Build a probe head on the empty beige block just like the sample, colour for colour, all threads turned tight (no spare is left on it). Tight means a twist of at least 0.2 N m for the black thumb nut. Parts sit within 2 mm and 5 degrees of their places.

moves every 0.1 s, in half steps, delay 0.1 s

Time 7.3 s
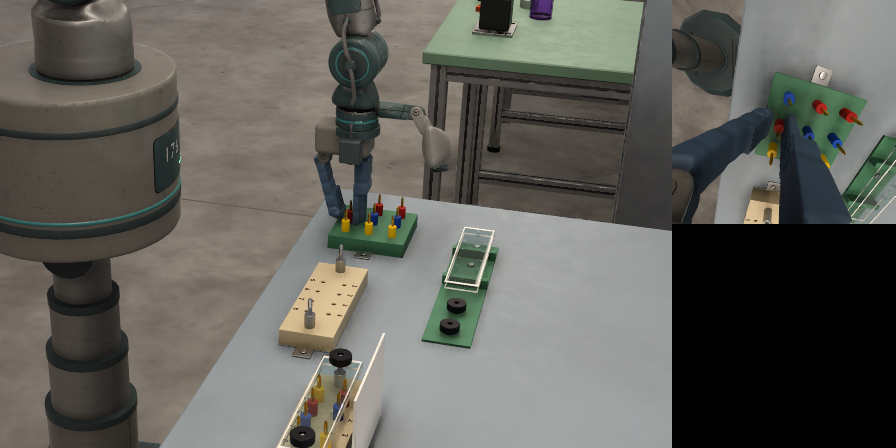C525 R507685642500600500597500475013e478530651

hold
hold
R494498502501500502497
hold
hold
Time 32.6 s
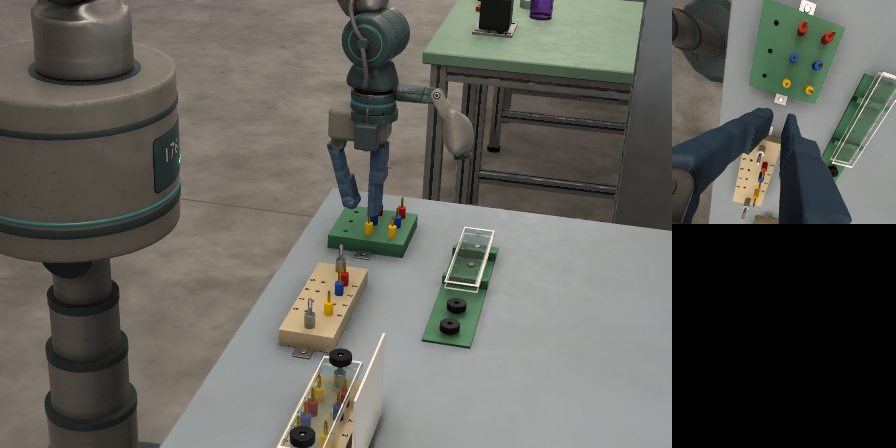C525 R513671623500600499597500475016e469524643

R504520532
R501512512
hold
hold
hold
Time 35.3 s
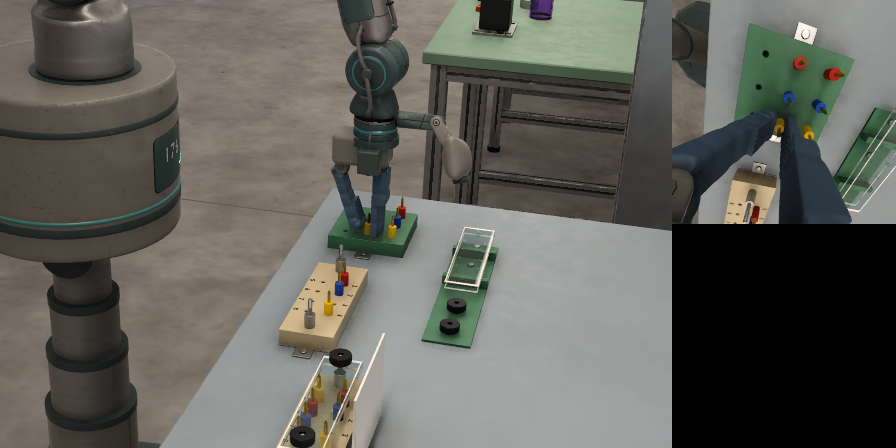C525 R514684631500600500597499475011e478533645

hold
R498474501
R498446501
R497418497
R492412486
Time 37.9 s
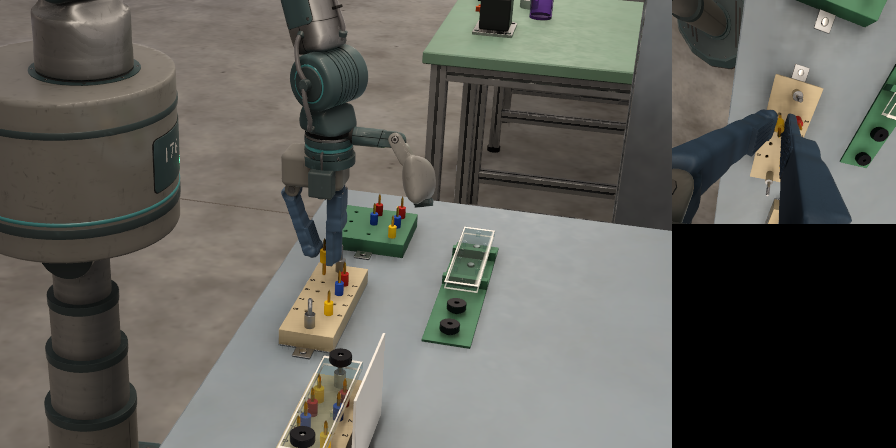C525 R498676592502600500597498475011e461529622

R498500501
R498504501
R498506501499500502500
R496508501
R496508501
R498508501
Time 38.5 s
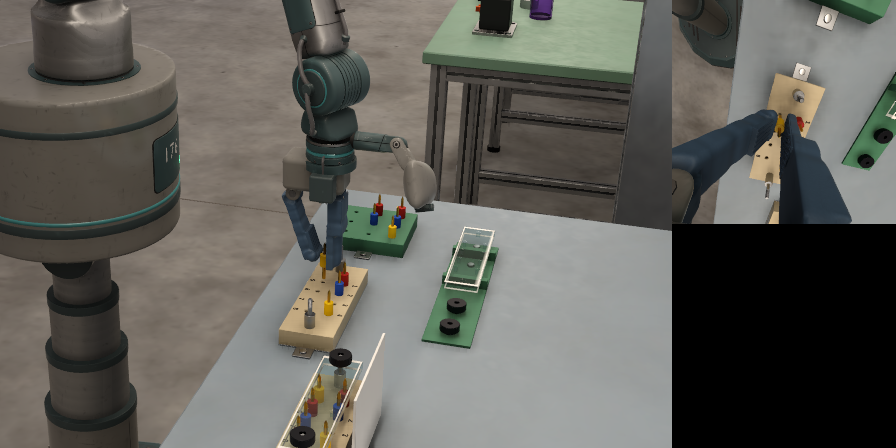C525 R498678592500600500597500475011e462530622

R498506501
R499506502
R499508502
R499508502
R499508502
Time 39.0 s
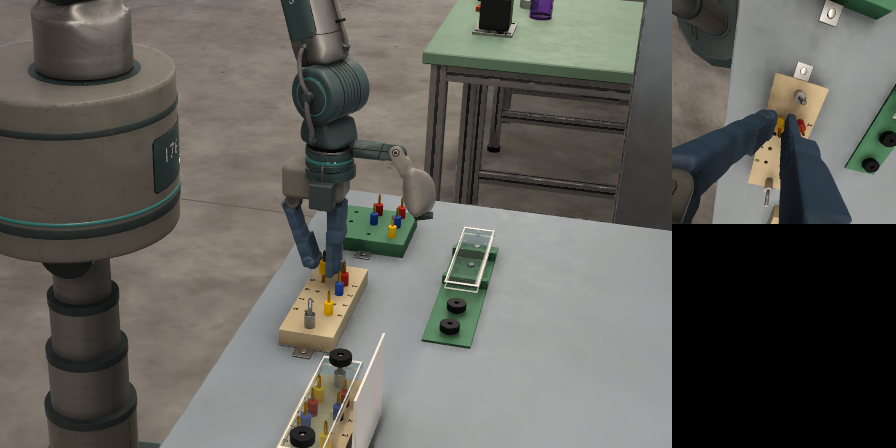C525 R498681591500600499597499475011e463532621

R499508502
R499508502
R499508502
R499506502
hold
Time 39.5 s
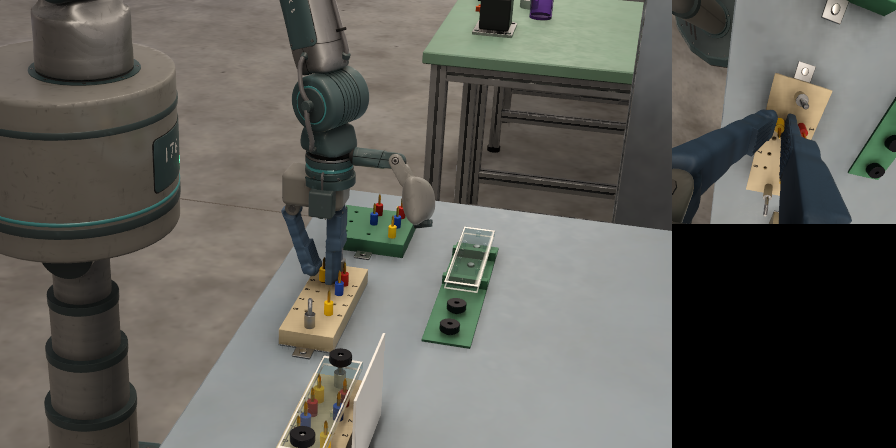C525 R498684591500600499597499475011e464534620

hold
R498500501500500500505
hold
hold
hold
R499484502
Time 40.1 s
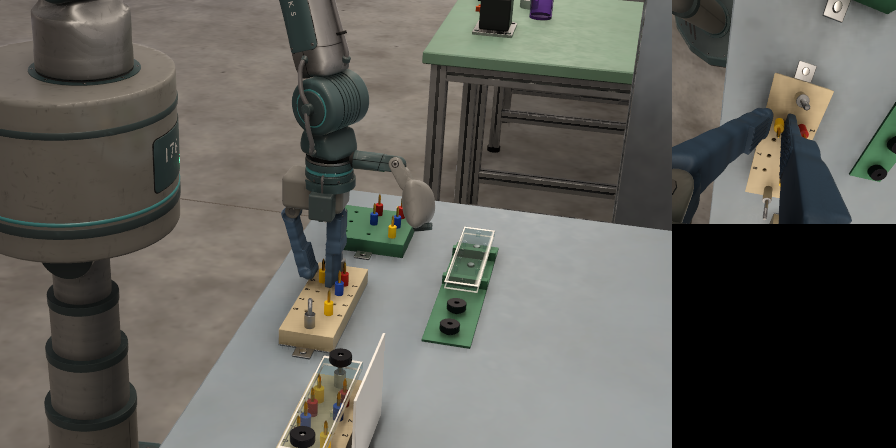C525 R498684591500600500597500475016e465535619

R499460502
R503440512
R507432527
R518446551
R526474576
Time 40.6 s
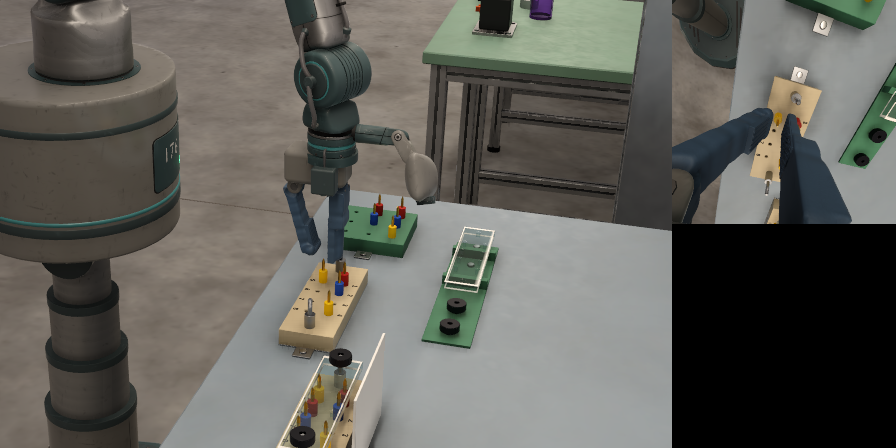C525 R499674594501600499597499475016e461527624

R533494593
R534498597
R531496595502500499500
R531496595
R533498595
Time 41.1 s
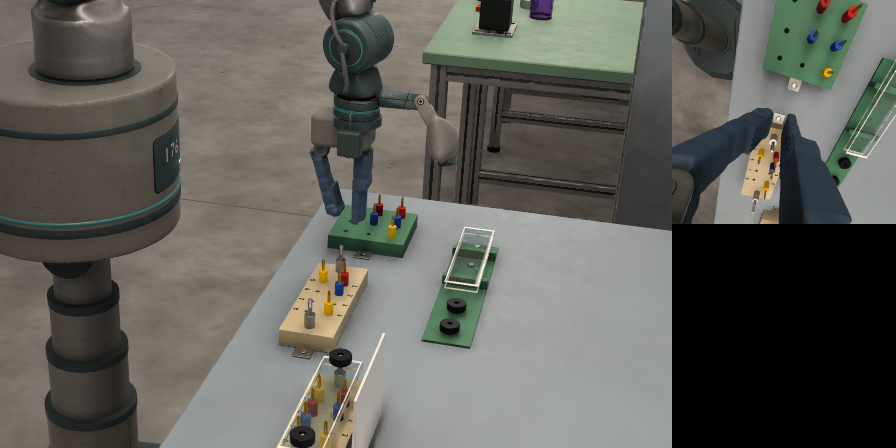C525 R507671616500600499597500475016e466523638

R533498595
R533498595
R533498595502500499500
R527506580
R519518555
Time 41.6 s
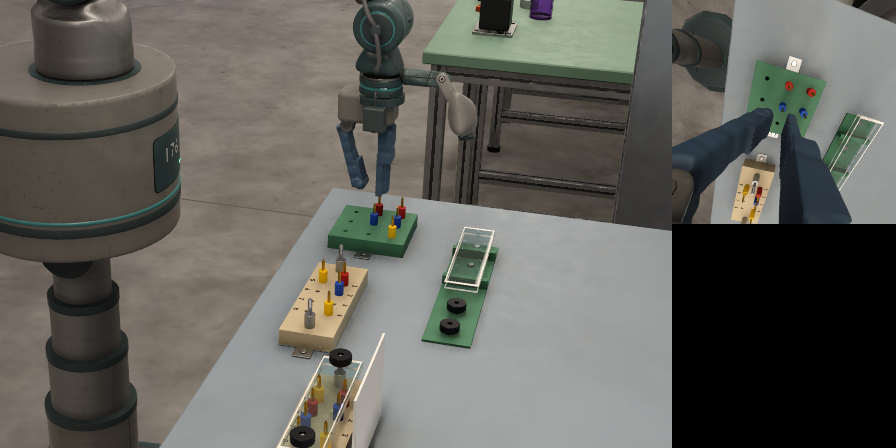C525 R516671641500600499597500475016e472523654

R508518531
R501510512
R499500502
hold
hold
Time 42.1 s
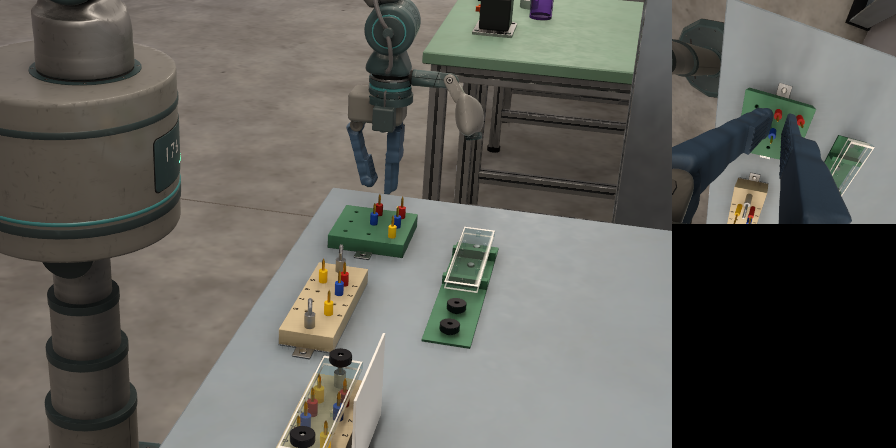C525 R519674649500600500597500475016e475526658

hold
hold
R498498499
hold
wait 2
R498516501
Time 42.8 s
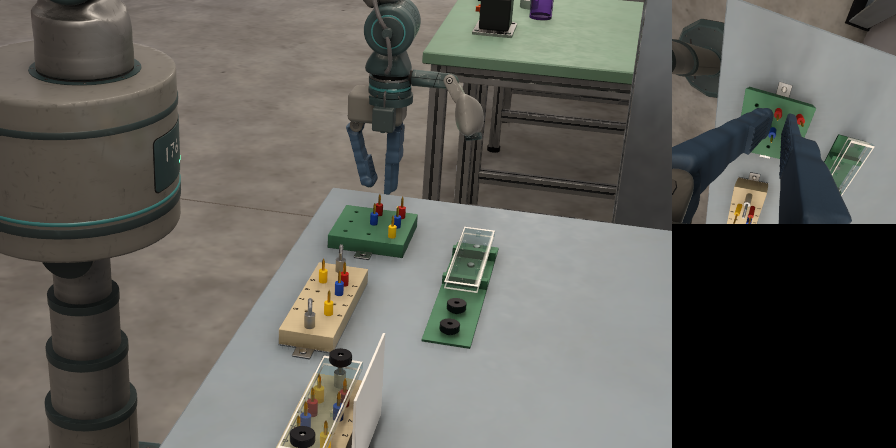C525 R519674649500600500597500475016e475525658

R496534499
R494542500
R492538502
R493526504
R496512501
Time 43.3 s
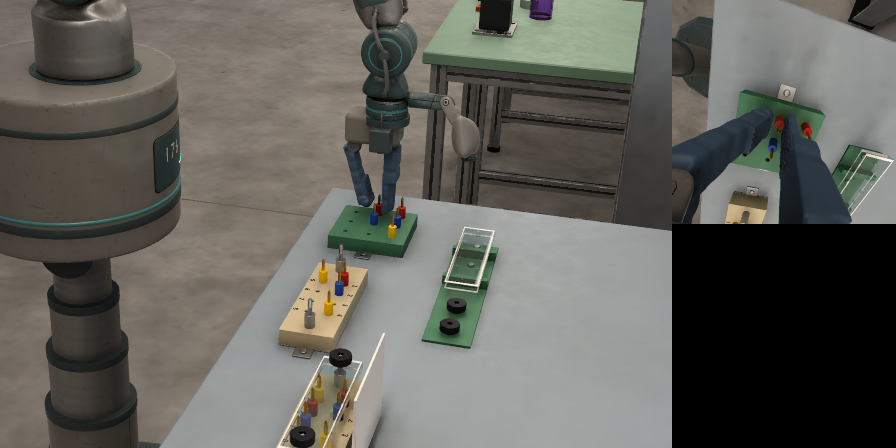C525 R518683649500600500597500475016e480531657

R496504501
hold
hold
R496498501500500500493
hold
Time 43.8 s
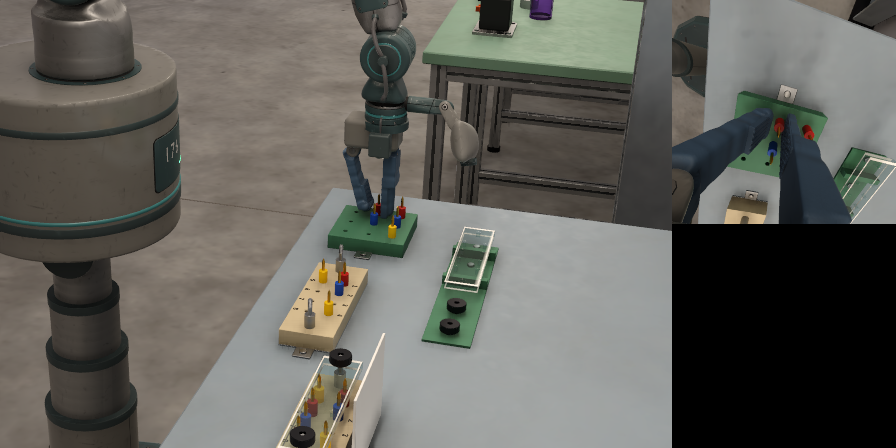C525 R518684649500600500597500475016e481532656

hold
hold
R496498501
R496498501501500502497
hold
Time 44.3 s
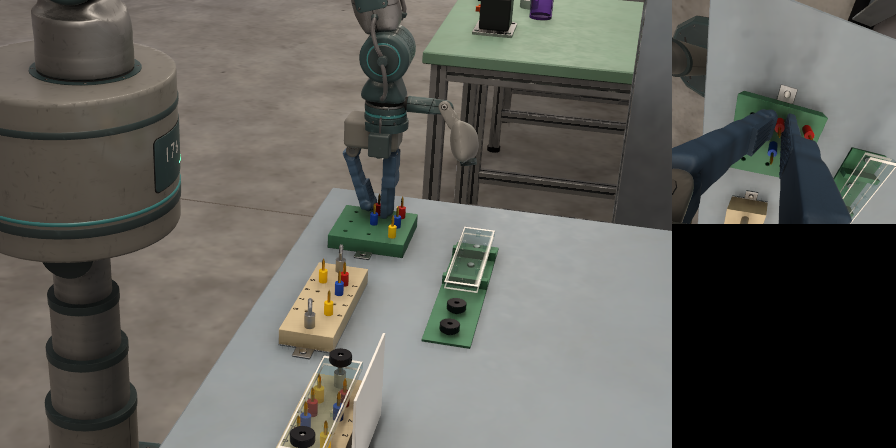C525 R518684649501600500597499475011e481532656

hold
R498472501500500500500
R498444499
R496418493
R491412482
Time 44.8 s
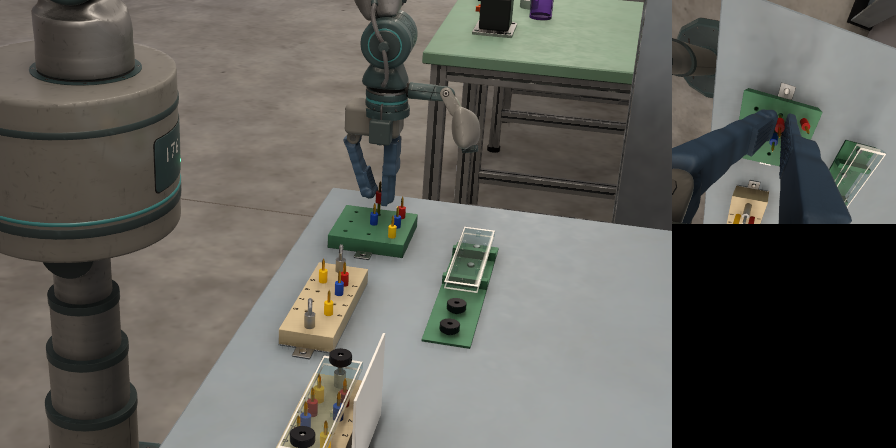C525 R518677648500600500597500475010e478528657

R480438449
R470474417500500500500
R465496400
R463498398
R461498401498500499500
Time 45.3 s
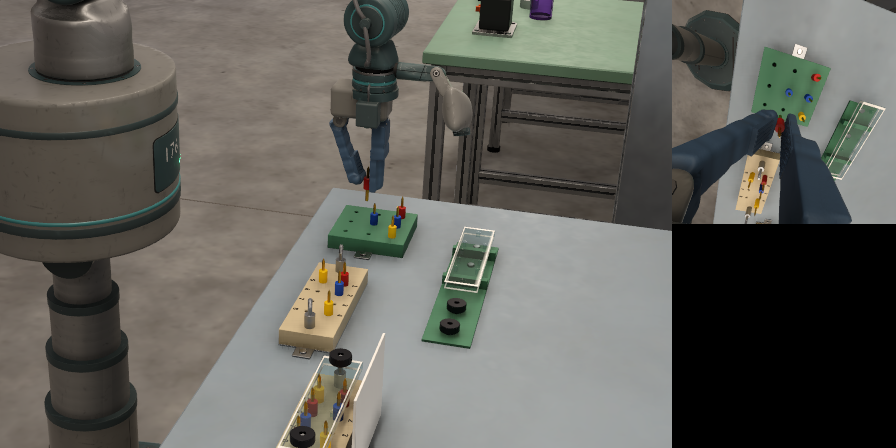C525 R512667630500600501597500475010e467520649

R464498402
R464498402
R463498402
R463498402498500499500
R464500404
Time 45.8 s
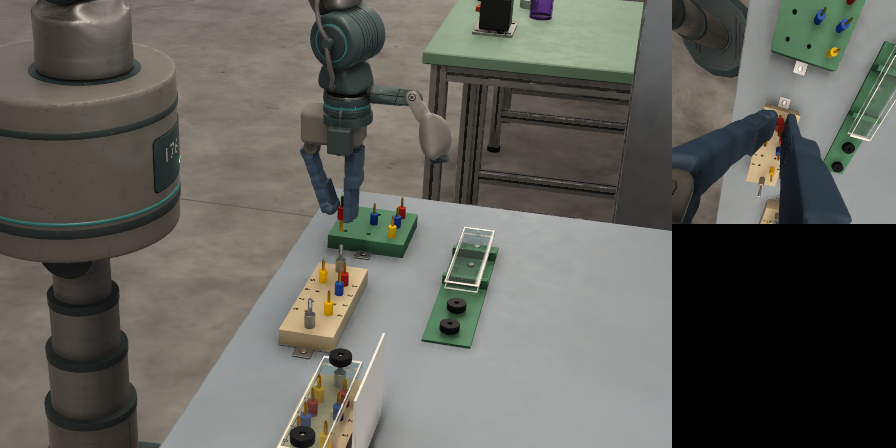C525 R502667604501600501597499475010e461521633

R465512410
R470526421
R481540453
R491544484
R498528501
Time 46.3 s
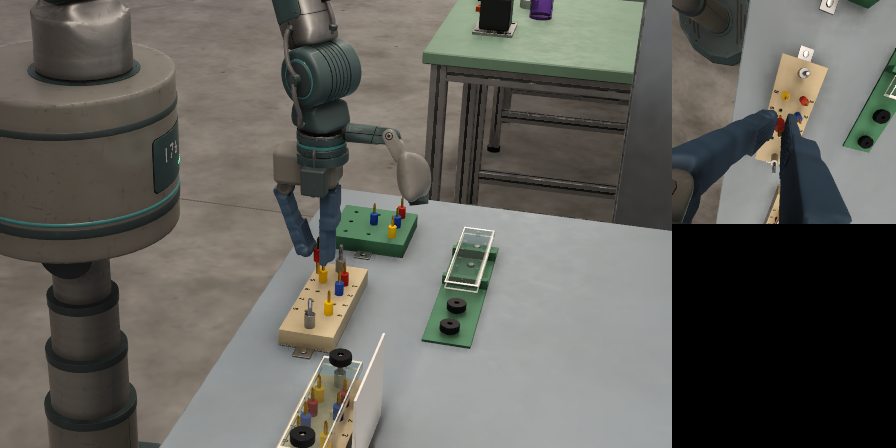C525 R496674584502600500597498475010e457527620

hold
hold
hold
R499498502
hold
hold
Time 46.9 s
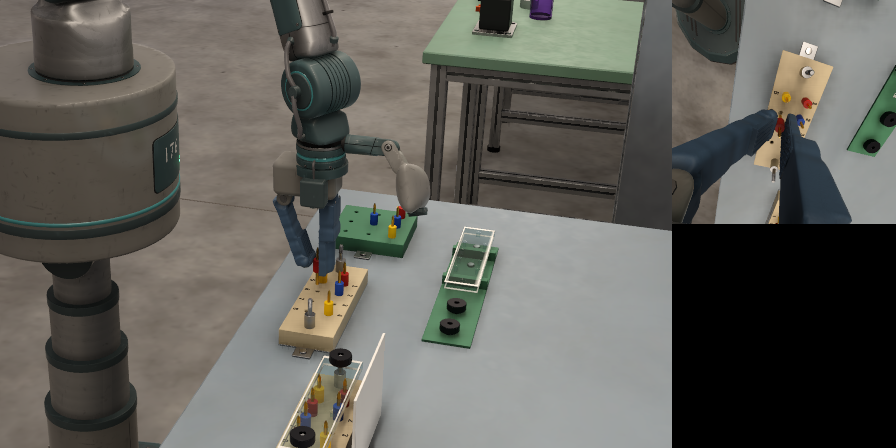C525 R496676584502600500597498475010e459530618

R499498504
hold
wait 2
R499498502
R499502502
R499506502501500502500
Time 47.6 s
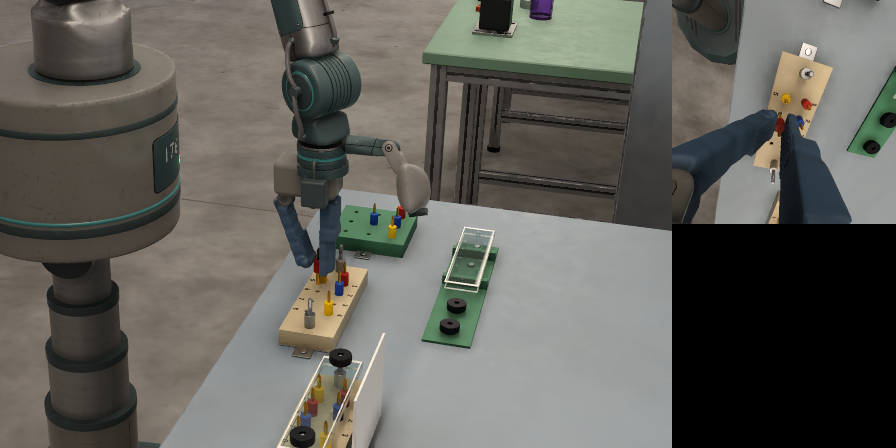C525 R496677585502600500597498475010e459530618

R498508501
R498508501
R499508502
R499508502
R499506502
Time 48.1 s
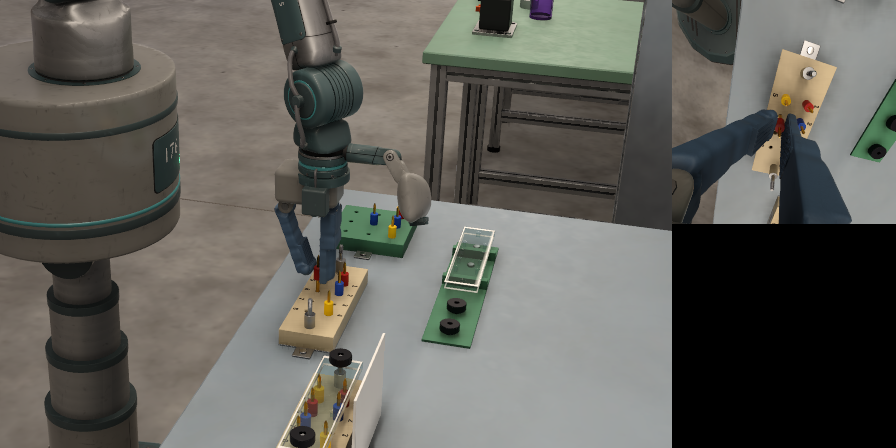C525 R496680585501600500597499475010e460532617

R499506502
R499506502
R498508501
R498508501
R499508502
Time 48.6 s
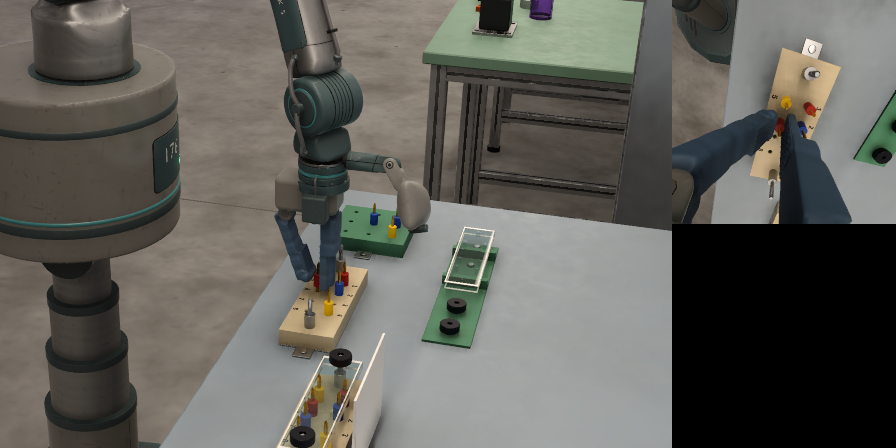C525 R496682585501600500597499475010e461534616

R499506502
R499504502
hold
hold
hold
R499498502498500501505
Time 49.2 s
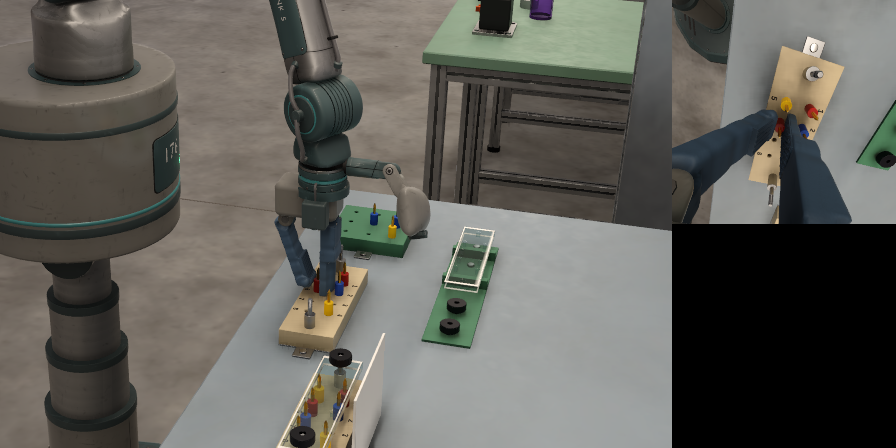C525 R496684585501600500597499475010e462536616

hold
hold
hold
R498482501
R498454501
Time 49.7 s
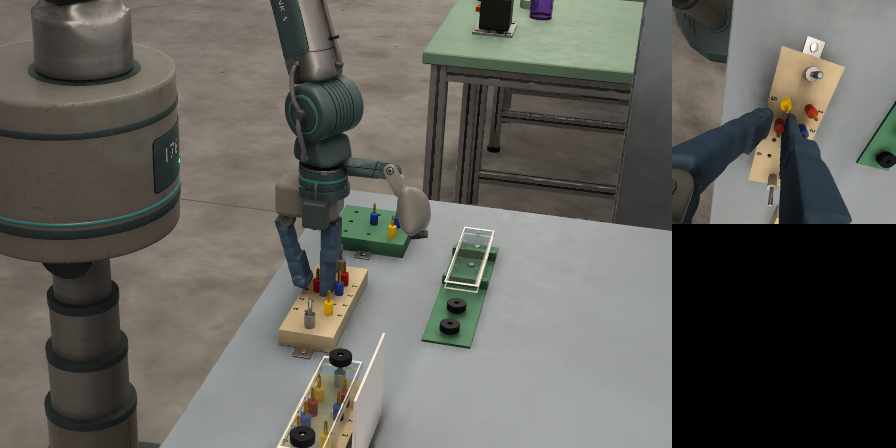C525 R496684585501600499597499475016e462536616

R504436515
R513436542
R525454570
R533476591
R536494602502500501500
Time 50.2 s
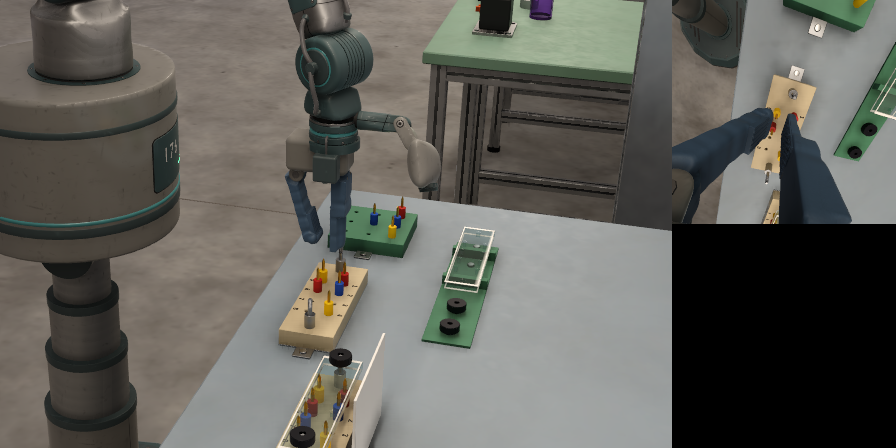C525 R500671595501600499597499475016e460526625

R537498606
R538498606
R536498606
R536498606
R536498604
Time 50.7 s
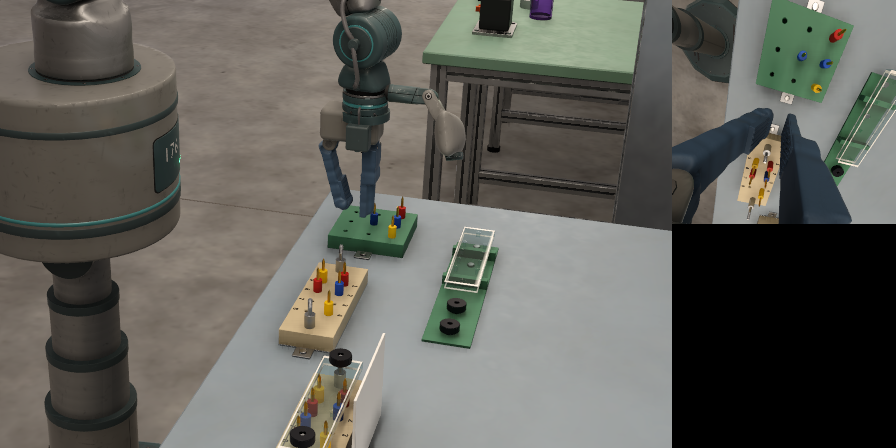C525 R510671622500600499597500475016e467523641

R532504591
R522518567
R512520538
R504510515
hold
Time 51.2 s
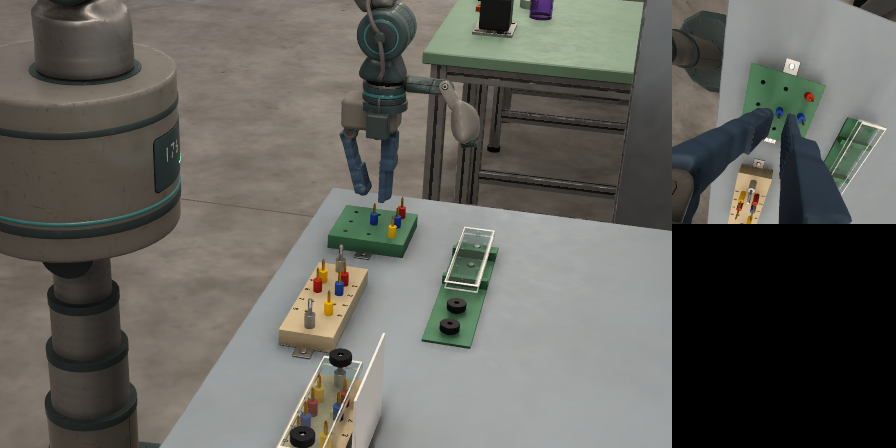C525 R517674640500600499597500475016e474525652

hold
hold
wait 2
R498498499
hold
hold
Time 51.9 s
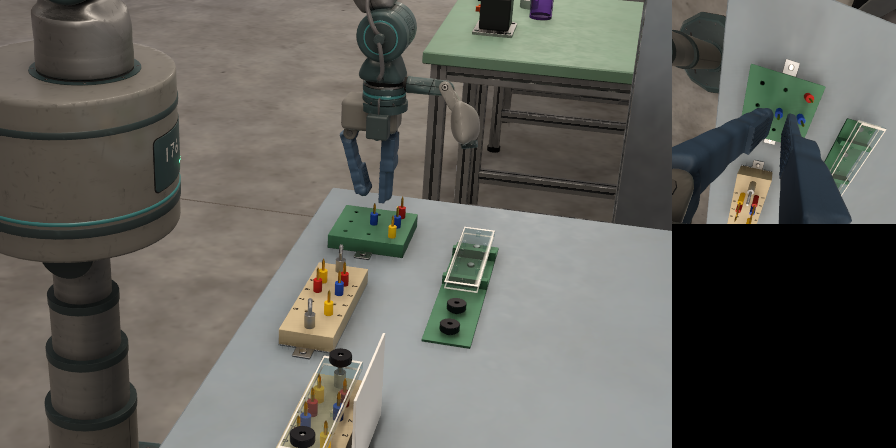C525 R517674640500600500597500475016e474525652

hold
R499516502
R499536502
R497542503
R494536502
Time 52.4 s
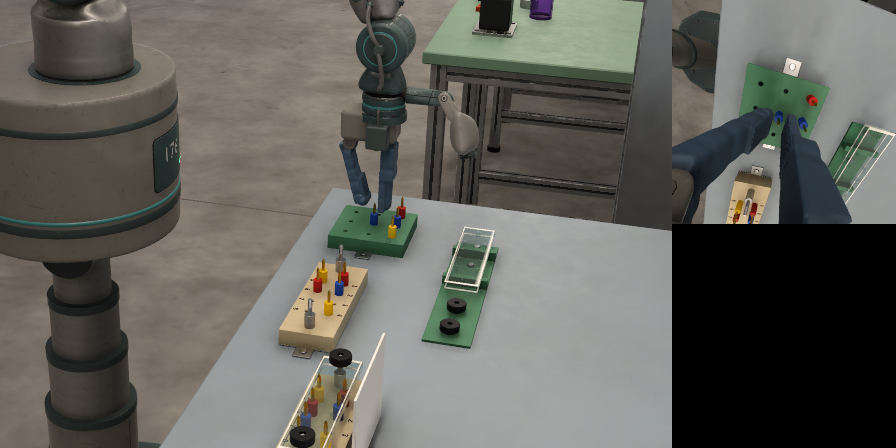C525 R517679640500600500597500475016e476528652

R492524502
R494514502
hold
hold
R497498503500500500494
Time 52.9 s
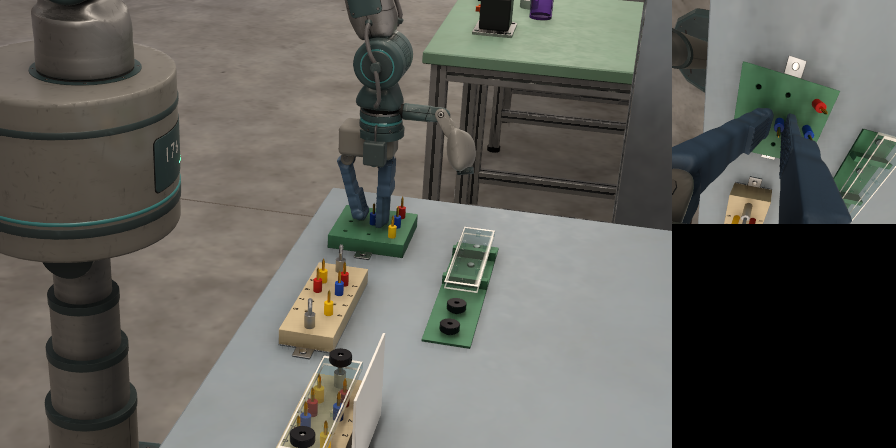C525 R516684640500600500597500475016e479532651

hold
hold
R496498501
R496498501501500502497
hold
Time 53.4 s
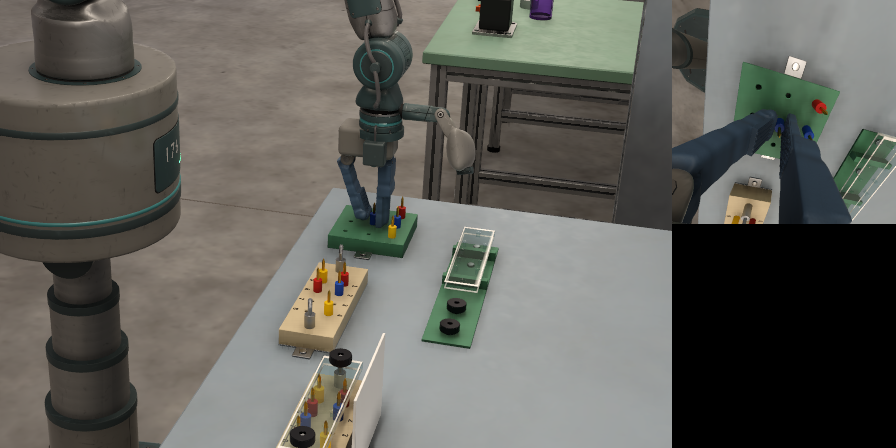C525 R516684640500600500597500475011e479532651

hold
hold
R498474501500500500500
R498446501
R497418495
R492412484
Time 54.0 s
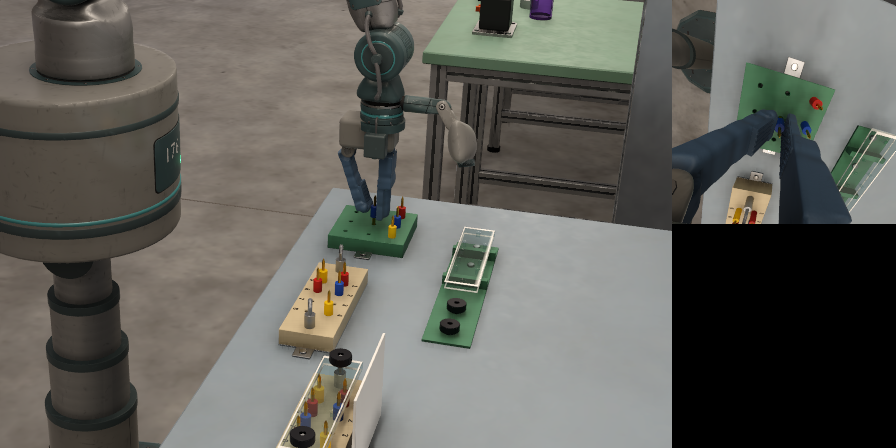C525 R516679640500600500597500475011e477529651

R481438451
R471472421
R466492403500500500500
R466498401
R464498402
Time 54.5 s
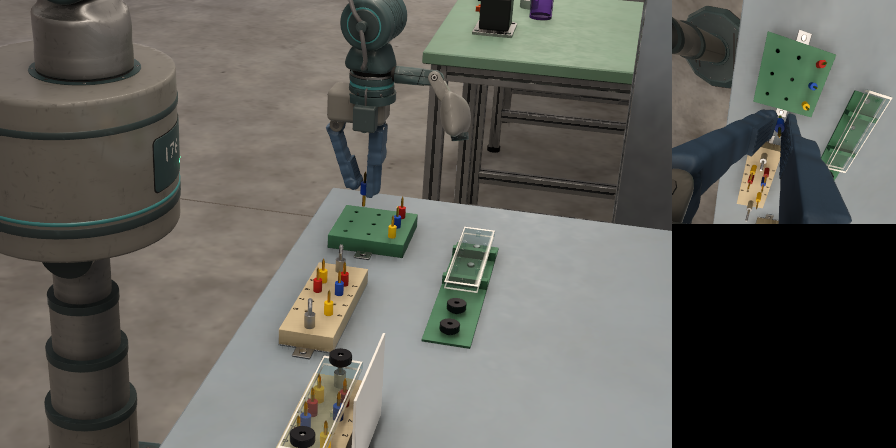C525 R511667625500600500597500475011e466520645

R462498404498500499500
R462498404
R463498406
R465498406
R465500406
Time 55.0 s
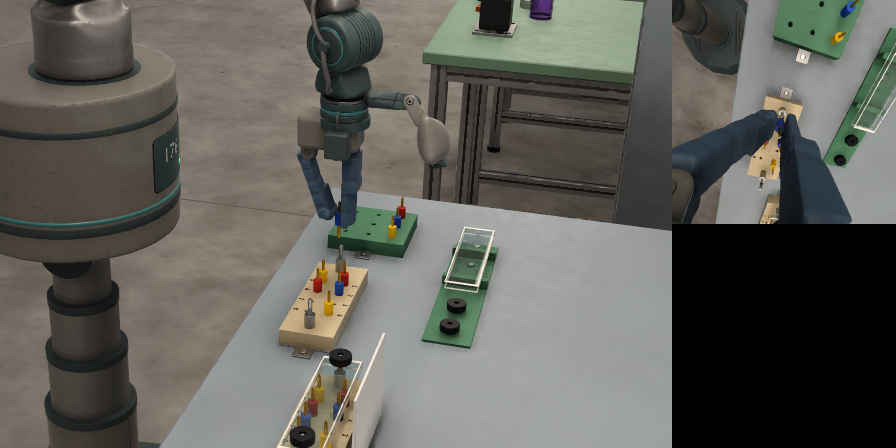C525 R502667599501600500597499475011e459522630

R466512412
R470526425
R482540455
R494544485498500499500
R499528502
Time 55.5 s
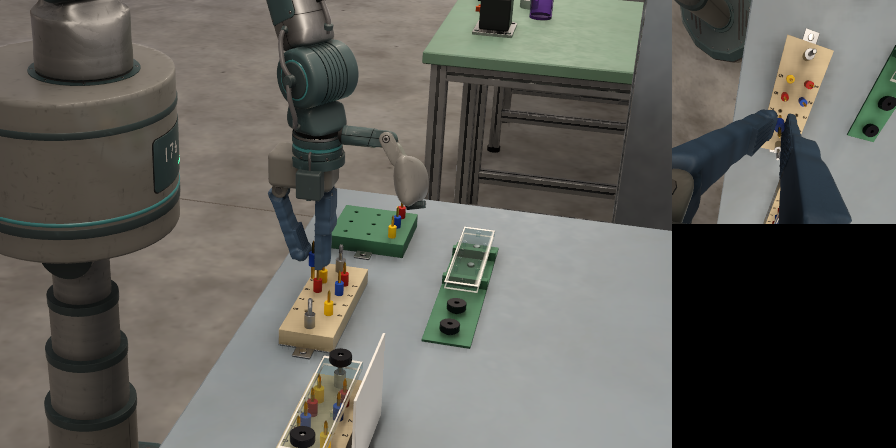C525 R494672578501600501597499475011e456529616

hold
R499496502
hold
hold
R499502502
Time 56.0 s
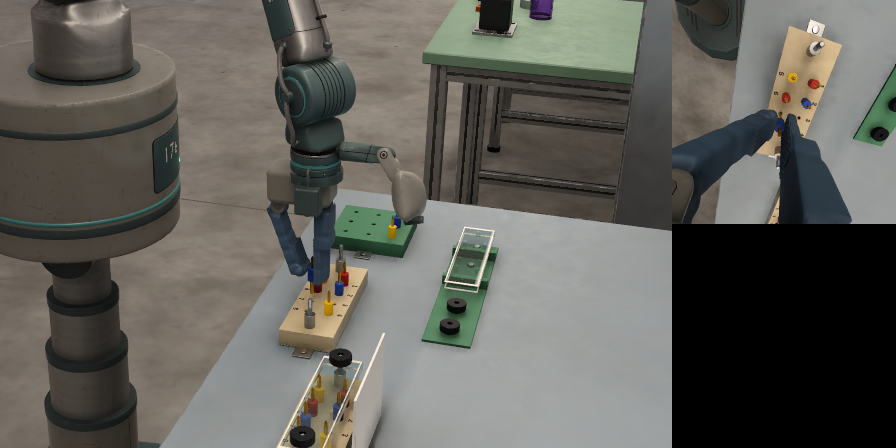C525 R494676578502600500597498475011e457531615

R499506502501500502500
R501508502
R501508502
R498506501
R498506501
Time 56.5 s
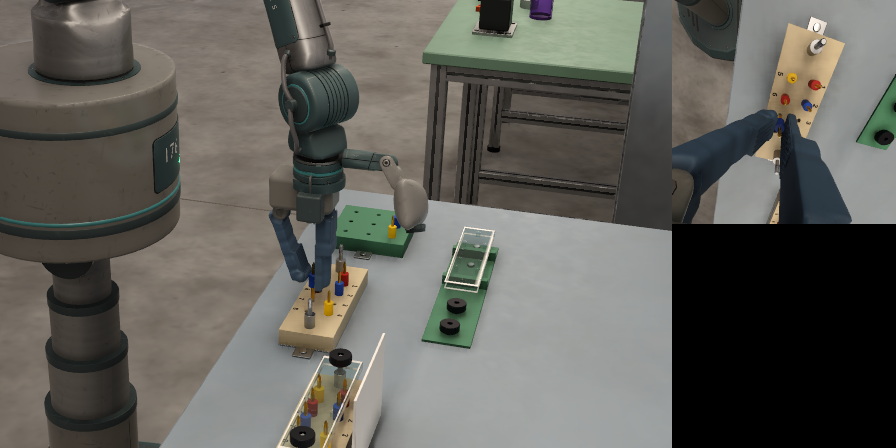C525 R494679578501600500597499475011e458533614

R499506502
R499508502
R497508503
R497508503
R499508502
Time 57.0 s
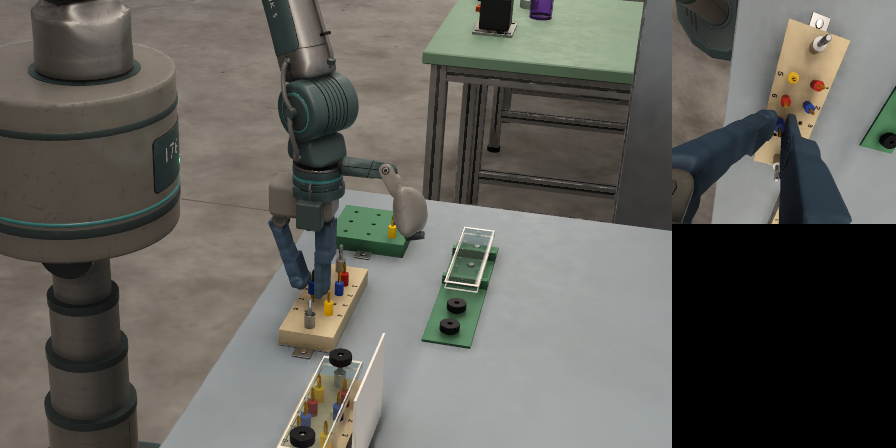C525 R494681578501600500597499475011e459535613

R499508502
R499506502
R499506502
hold
hold
